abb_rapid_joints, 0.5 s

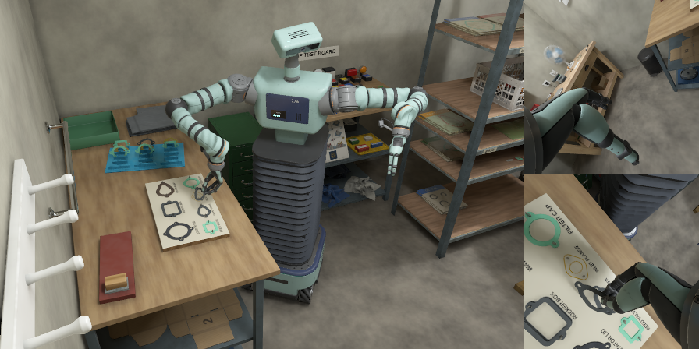R joints 81 58 -76 103 -133 101 82, 505 -229 94, 44 -55 -71, -47 54 -70, 0, tips 13 34 104, 17 43 105, 4 44 105. L joints -50 75 66 131 106 -74 39, 322 459 223, 0 0 -100, -100 0 0, 81, tips 13 10 103, 18 -89 104, 3 -89 105. Torso joints 214. Base. Camera 1857 388 1126, -81 -23 -54, -28 96 1
T_ROB_R: MoveAbsJ [80.9,57.9,-75.9,102.7,-132.9,101.3,81.8], vmax, fine, tool0;
T_ROB_R: g_MoveTo 0.0;
T_ROB_R: Set_thumb [12.5,33.6,103.7];
T_ROB_R: Set_index [17.4,42.8,104.8];
T_ROB_R: Set_middle [4.2,43.8,104.8];
T_ROB_L: MoveAbsJ [-49.7,74.9,65.9,130.8,105.9,-74.4,39.2], vmax, fine, tool0;
T_ROB_L: g_MoveTo 80.6;
T_ROB_L: Set_thumb [12.7,10.3,103.3];
T_ROB_L: Set_index [17.8,-89.0,104.3];
T_ROB_L: Set_middle [3.4,-89.5,105.3];
Set_torso [213.9];
Set_base [0.0,0.0,0.0];

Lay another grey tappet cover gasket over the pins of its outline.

T_ROB_R: MoveAbsJ [79.6,49.6,-76.9,94.3,-138.7,98.4,88.1], vmax, fine, tool0;
T_ROB_R: Set_thumb [14.5,45.4,99.2];
T_ROB_R: Set_index [16.8,35.5,101.7];
T_ROB_R: Set_middle [4.2,39.9,102.9];
T_ROB_L: MoveAbsJ [-49.7,74.8,65.9,130.9,105.9,-74.4,39.2], vmax, fine, tool0;
Set_base [-0.1,-0.1,0.0];
